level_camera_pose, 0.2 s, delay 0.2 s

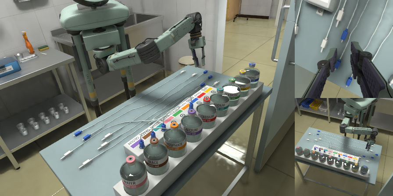R 247 533 1172, 11 96 -25, -89 21 40, 26. Base. Camera 666, -6 53 84, 99 12 0
R562633543511596475411521540026 B500500500

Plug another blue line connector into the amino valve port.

R571643563505600494422508562026
